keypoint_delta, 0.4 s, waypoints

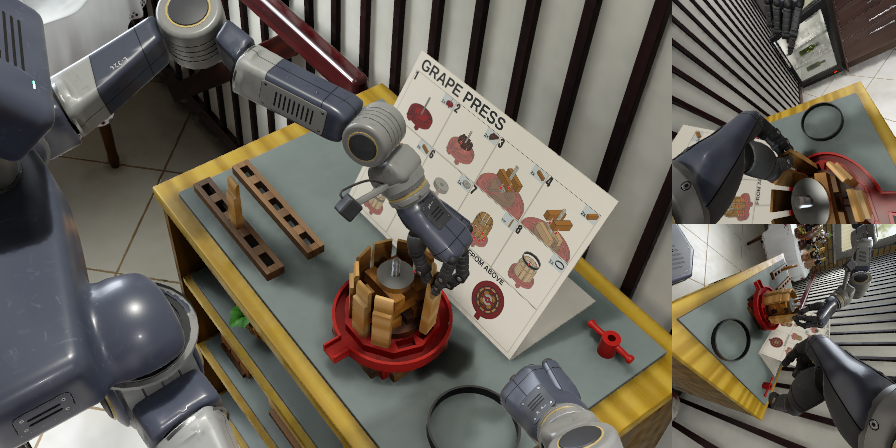R 253 906 500, 46 82 34, -59 0 81, 29, tips 15 16 125, 15 77 125, 6 43 74, -10 41 66, -21 39 60. L 139 953 735, 2 100 -6, -81 5 58, 2, tips 13 -37 124, 21 -53 126, 4 -54 125, -10 -43 56, -22 -42 51. Base. Camera 1143, 0 75 66, 100 0 0

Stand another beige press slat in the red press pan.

R500500501502499495498499503t500500500i500499500m500500499r500500499l500501499 L495501504507500492500500497t503472487i499519492m501513493r500501500l500500500 B500500500
